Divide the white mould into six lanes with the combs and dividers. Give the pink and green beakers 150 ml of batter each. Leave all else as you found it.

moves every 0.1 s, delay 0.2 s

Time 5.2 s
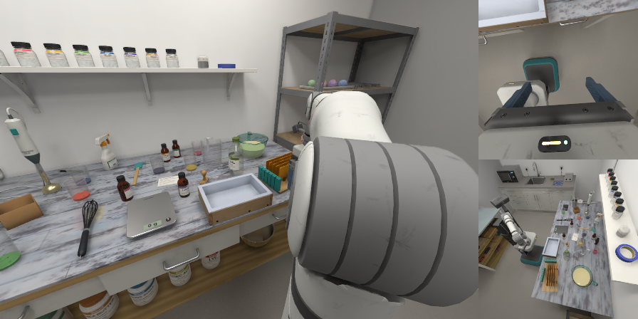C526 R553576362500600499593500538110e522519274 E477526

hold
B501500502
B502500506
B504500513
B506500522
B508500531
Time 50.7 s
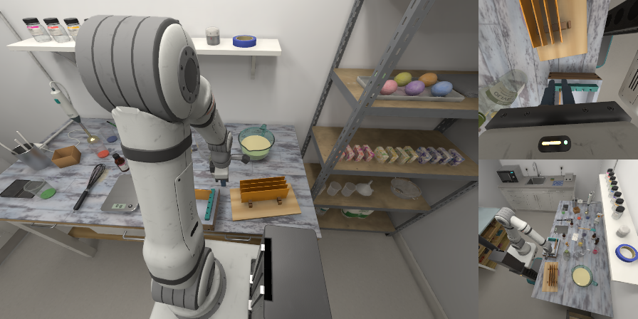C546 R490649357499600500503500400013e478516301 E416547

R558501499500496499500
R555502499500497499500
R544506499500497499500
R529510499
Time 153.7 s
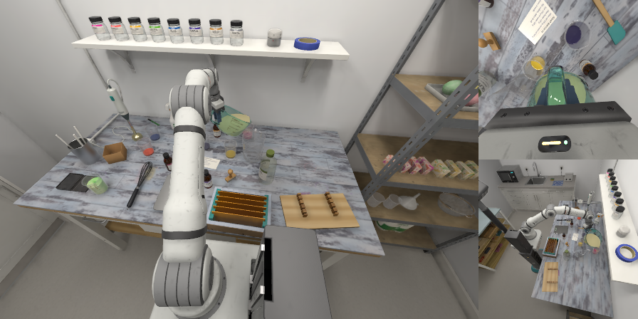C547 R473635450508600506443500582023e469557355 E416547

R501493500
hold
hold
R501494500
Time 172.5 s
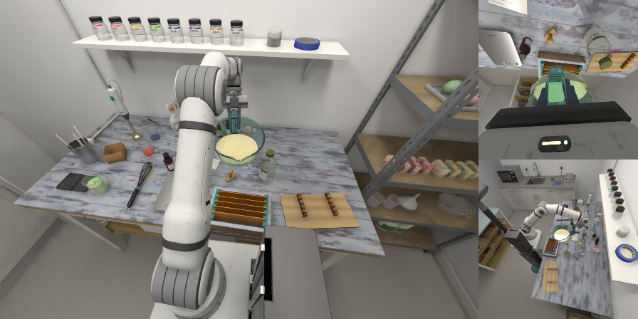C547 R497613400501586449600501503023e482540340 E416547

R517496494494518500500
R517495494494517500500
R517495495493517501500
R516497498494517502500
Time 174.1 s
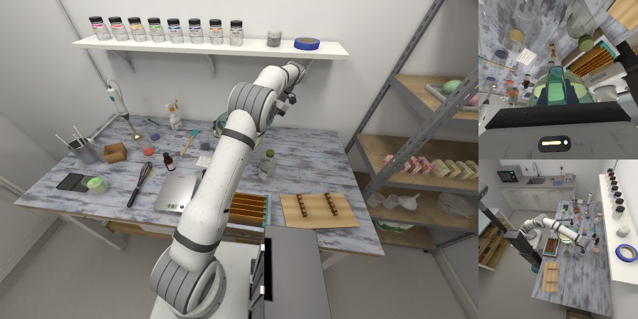C547 R525612406450582473547500412023e509552341 E416547

R515495510498518505500
R515495510498518505500
R516496511499517505500
R516496511499517505500
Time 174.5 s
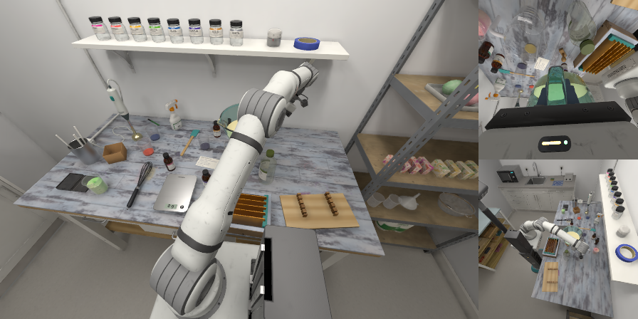C547 R532612411443581488521500402023e515555340 E416547

R516495511499518505500
R516495510499518506500
R516496510500517506500
R515495509501515505500
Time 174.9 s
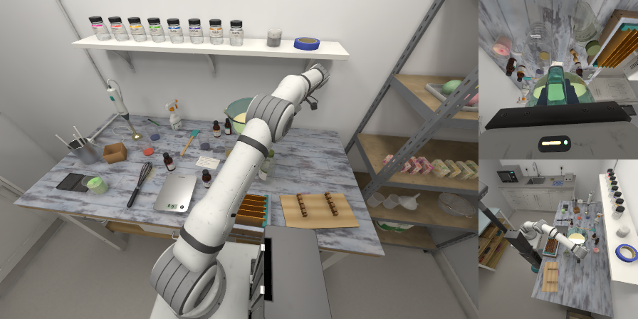C547 R539612416441581503493499400023e519557339 E416547

R513495508501514505500
R509494507501511505500
R507495505501508505500
R505495503501505505500
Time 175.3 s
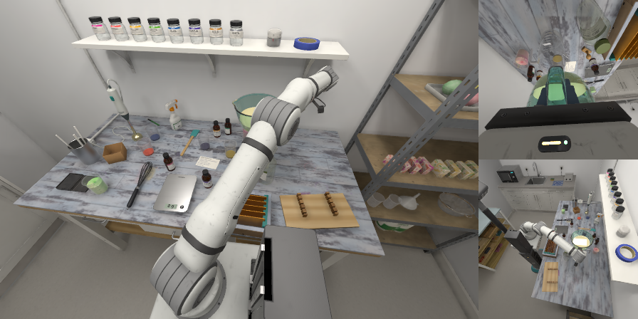C547 R546613421443580516470499404023e522558338 E416547

R502495501502503505500
R500495499502501504500
R499495499503500506500
R499495499504500507500
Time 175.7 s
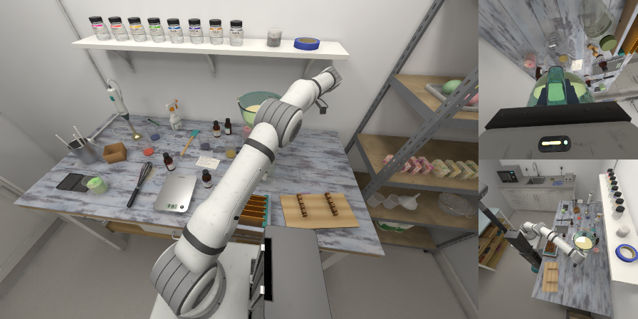C547 R548613422444580520464498407023e522558337 E416547

R500496499504501507500
R499495498504501506500
R498495498503500506500
hold
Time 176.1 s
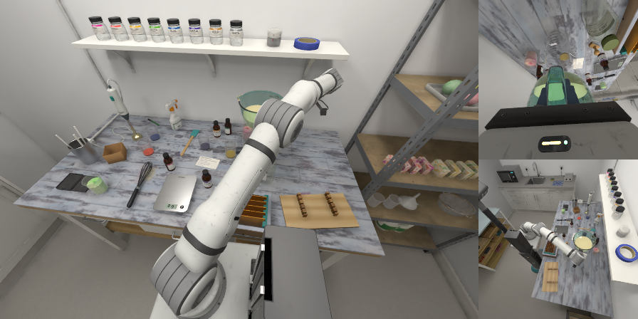C547 R548613422442578523463499407023e523558336 E416547

R500496499502500505500
R499495499
hold
R499495499502500505500 B496500499
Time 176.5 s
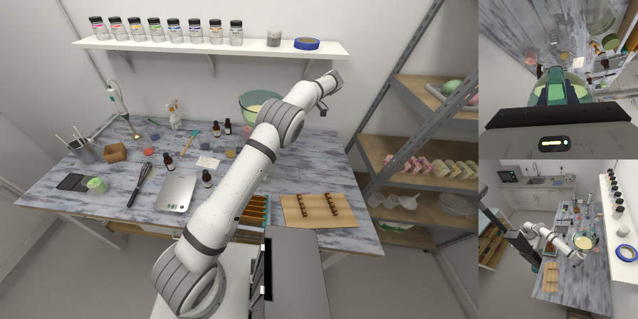C547 R548613422441577523463500407023e523558336 E416547

B490500498
B483500497
R501495498 B476500495
B469500493
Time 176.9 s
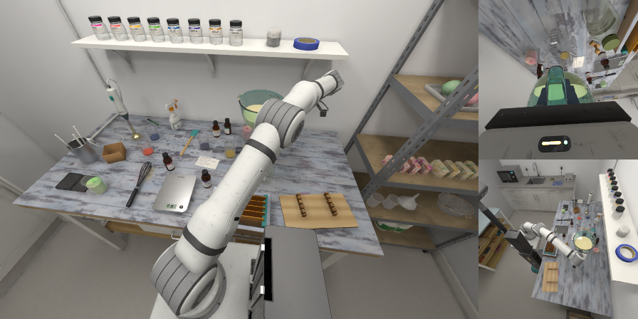C547 R548613422441577523463500407023e525558336 E416547

B464501490
B460501489
R500495499502500505500 B457501489
B455502490
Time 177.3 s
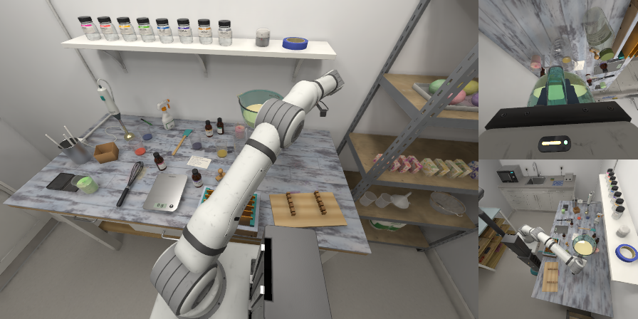C547 R548612422441577523463500407023e526558336 E416547

R499496499 B455502491
B457503493
B459503496
B463503500
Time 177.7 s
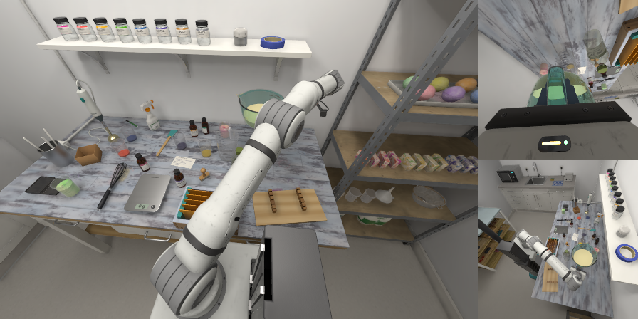C547 R548613422440577523463500407023e526558336 E416547

B468504503
B474504504
B480505507
B487505509
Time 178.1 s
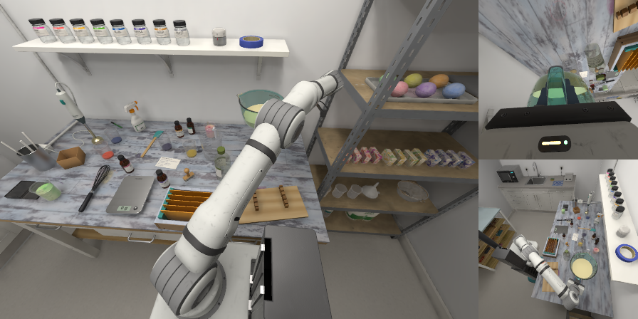C547 R548613422440577523463500407023e524559336 E416547

hold
hold
hold
hold
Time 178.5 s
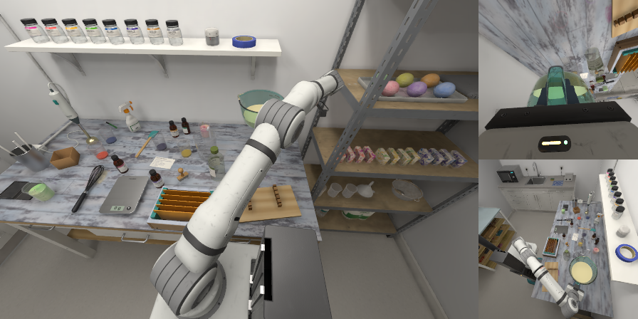C547 R548613422440577523463500407023e523558337 E416547

hold
hold
hold
hold
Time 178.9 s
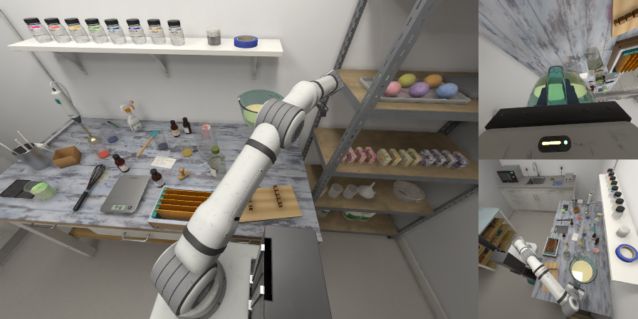C547 R548613422440577523463500407023e523558337 E416547

hold
R501497500 B500500500
R500498503
R500503505
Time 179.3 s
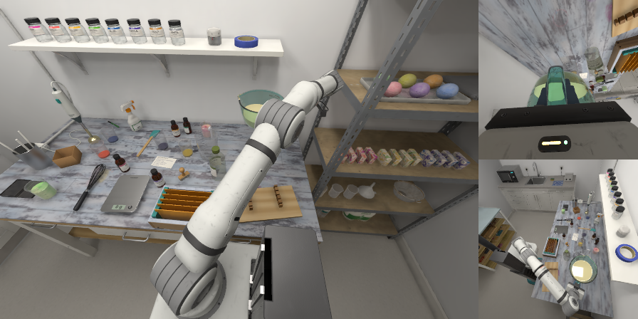C547 R548613422440577523463500407023e523559337 E416547

R499509506
R499519506
R499529505
R499538504
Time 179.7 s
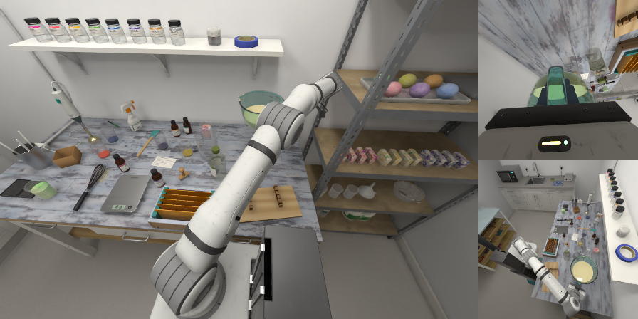C547 R548617425440577524463500407023e524563339 E416547

R499543502
R498546500
R499546500
R499546501
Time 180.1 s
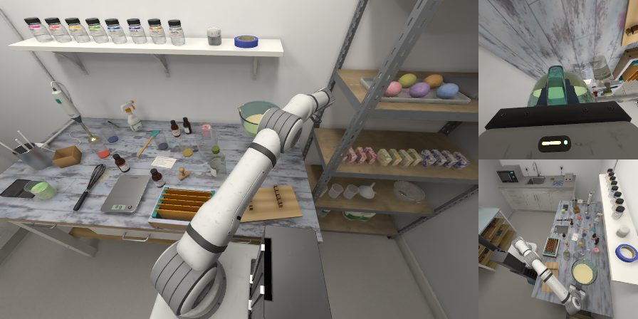C547 R548635426441577524463500407023e526569342 E416547

R499546500
R499544499
R499539499
R499532500
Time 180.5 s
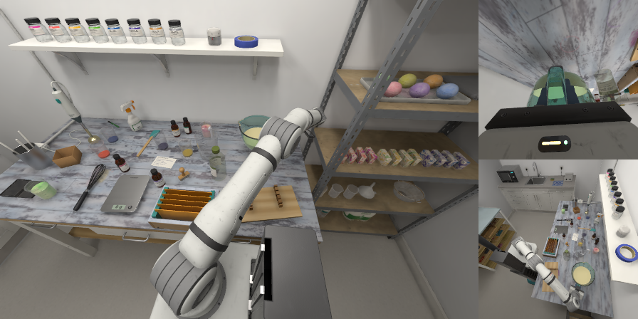C547 R548657427440577524463500407023e528580345 E416547

R499526499
R499517499
R499510498
R499503499
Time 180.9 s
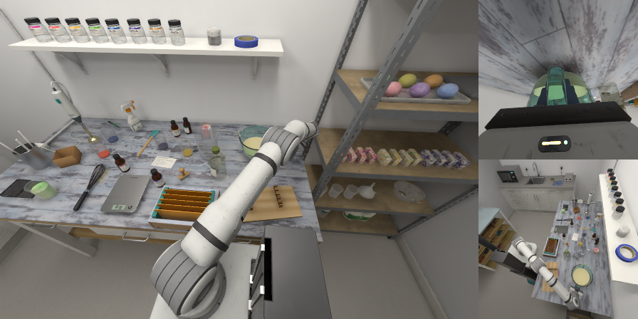C547 R548672427440577523463500407023e530588347 E416547

R499501499
R499500499501500503500
hold
hold
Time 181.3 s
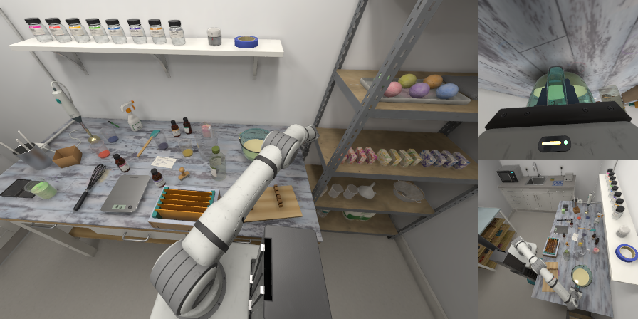C546 R548674427439575524464500407023e531590348 E416547

R498503500499500497529
hold
hold
hold
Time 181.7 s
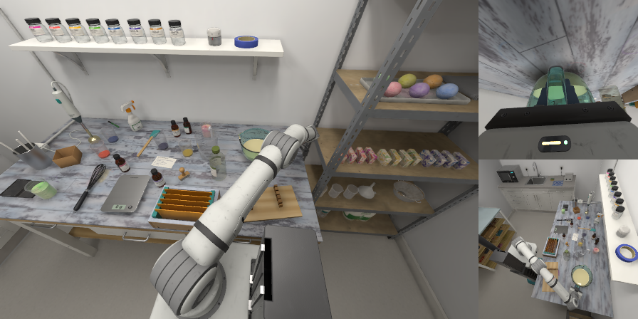C546 R548675428441578523463500407029e529589348 E416547

hold
hold
R503497499499500499500
R510491498498500495500
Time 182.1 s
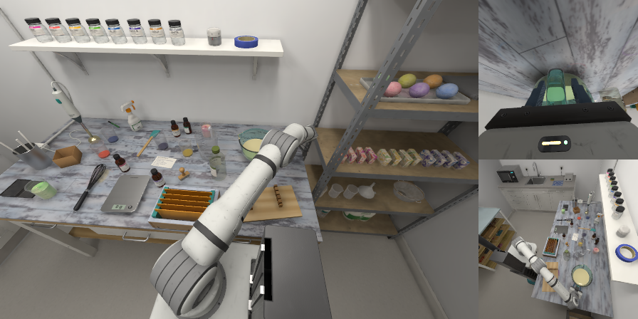C546 R548675427441577523463500407052e530589348 E416547

R514488498496500491500
R513489498495500488500
R510494498494500485500
R508496498494500483500
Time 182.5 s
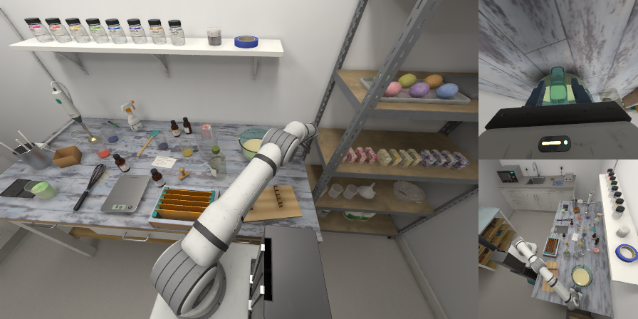C546 R552672427448583520463499407052e529585348 E416547

R506497497493500483500
R506498498493500483500
R506498498493500483500
R505498498493500482500
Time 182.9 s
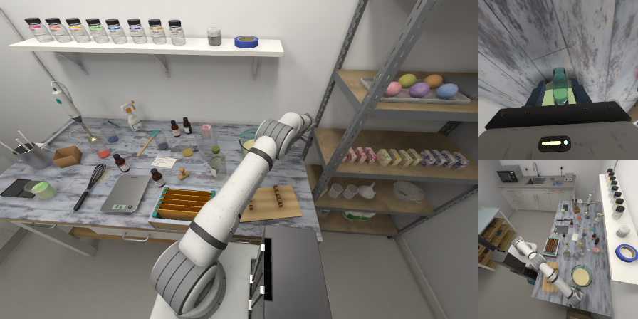C546 R556670426469594512463499407052e523578349 E416547

R505497498493500482500
R505498498493500483500
R505498498493500483500
R506498498494500483500
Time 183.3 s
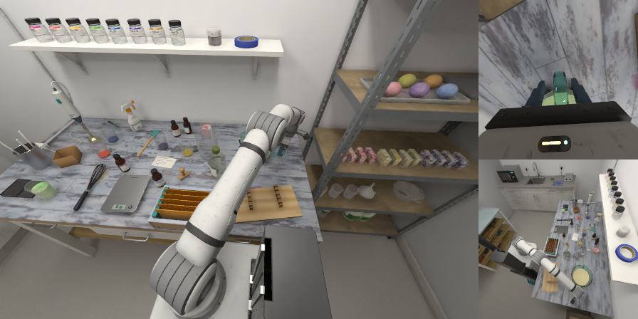C546 R558669425494600502463499407052e516573351 E416547

R505497498494500483500
R505496498493500483500
R505496498493500483500
R504497499494500485500
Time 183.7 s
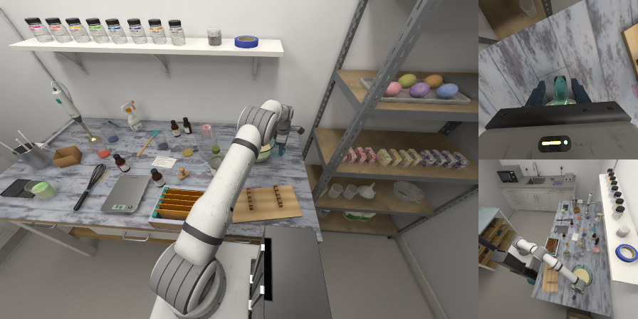C546 R560668424518598492463499407052e510571354 E416547

R503497499495500487500
R503497499496500488500
R502498498497500491500
hold
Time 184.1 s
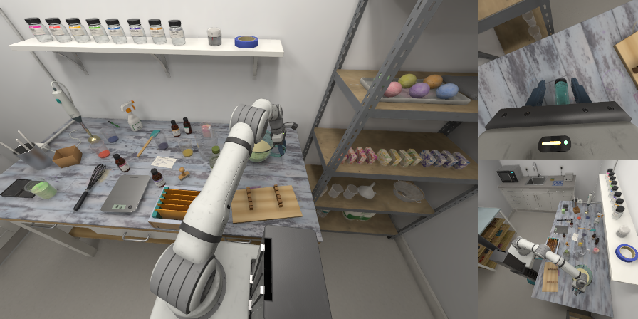C546 R562667424538591484463499407052e505572356 E416547

hold
hold
hold
hold
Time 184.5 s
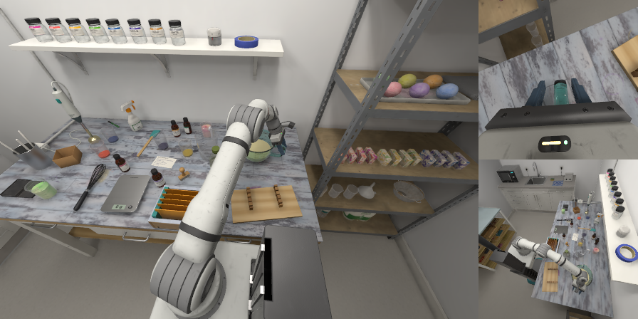C546 R562667423543589483463500407052e504572356 E416547

R499501500
hold
hold
hold
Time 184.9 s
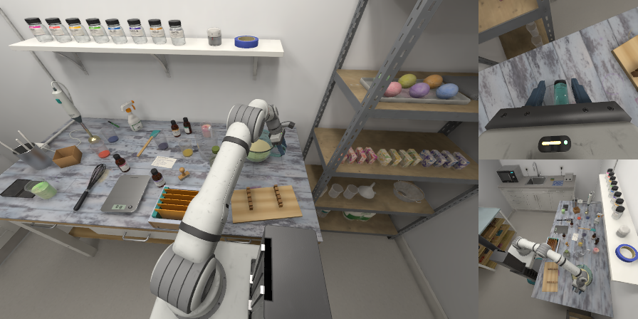C546 R562667423543589483463500407052e504572357 E416547

R500500500500500500460
R500500500500500500460
R500500500500500500460
R500499500500500500460
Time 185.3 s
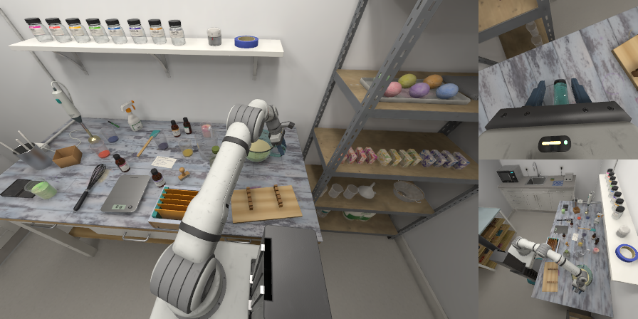C546 R562667423543589483463500407052e504572357 E416547

R500499500500500500461
hold
hold
hold
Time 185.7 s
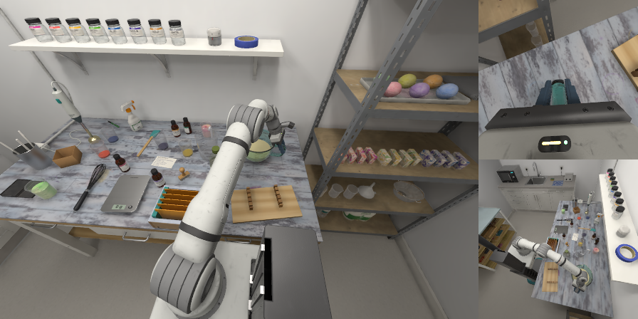C546 R562667423543589483463500407024e504572356 E416547

R500500502500498500500
R501500505500495500500
R503500511499491500500
R504500516499487500500
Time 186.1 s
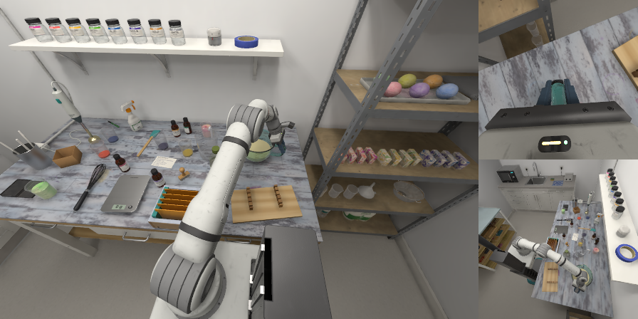C546 R562667424543589484465500406023e504572356 E416547

R503500519500485500500
R502500521500483500500
R501500523500482500500
R501499523500482500500
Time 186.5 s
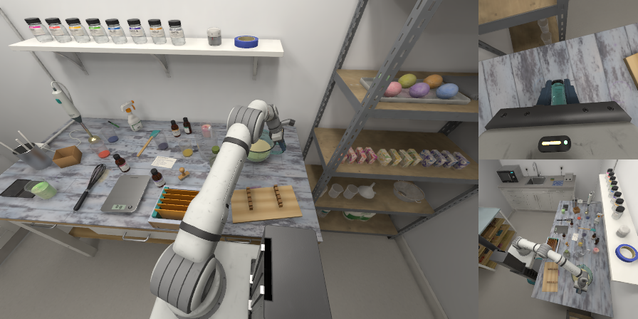C546 R564667430546589492483499401023e504575358 E416547

R499499523501482500500
R497499523501482500500
R496499523501482500500
R495499522500483500500
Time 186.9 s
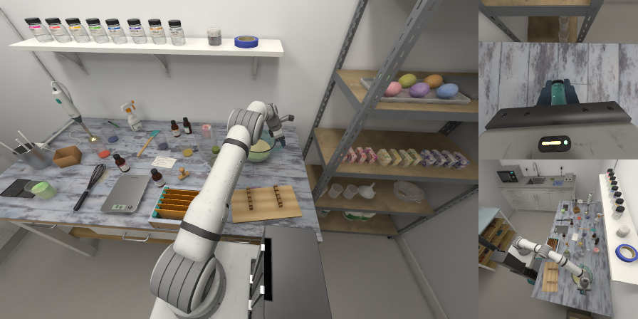C546 R564667440546589504510499400023e504577359 E416547

R494499522500483500500
R492499521500482500500
R490499520500482501500
R488499520501482501500
